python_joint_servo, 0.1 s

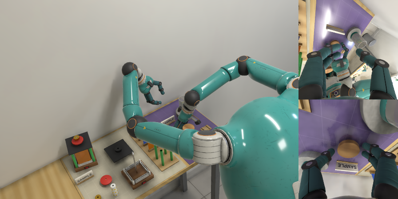R joints 101 27 -85 97 65 -73 -16, 474 76 22, 29 11 -95, -37 93 0, 68, tips 0 -43 146, 12 42 147, -12 42 147. L joints 85 43 -32 65 -86 102 -28, 583 122 177, -15 -51 -85, 43 -80 41, 38, tips 0 28 146, 12 -27 146, -12 -27 147. Torso joints 438. Base. Camera -524 705 1161, 71 -34 -62, -50 -86 -11
right.servo_j([1.759, 0.474, -1.479, 1.693, 1.133, -1.275, -0.272])
right.gripper.move(0.068)
right.move_thumb(0.000, -0.043, 0.146)
right.move_index(0.012, 0.042, 0.147)
right.move_middle(-0.012, 0.042, 0.147)
left.servo_j([1.488, 0.742, -0.555, 1.132, -1.499, 1.775, -0.486])
left.gripper.move(0.038)
left.move_thumb(0.000, 0.028, 0.146)
left.move_index(0.012, -0.027, 0.146)
left.move_middle(-0.012, -0.027, 0.147)
torso.move(0.438)
base.move(0.000, 0.000, 0.000)

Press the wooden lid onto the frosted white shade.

right.gripper.move(0.059)
right.move_thumb(0.000, -0.038, 0.146)
right.move_index(0.012, 0.037, 0.147)
right.move_middle(-0.012, 0.037, 0.147)
left.move_index(0.012, -0.026, 0.146)
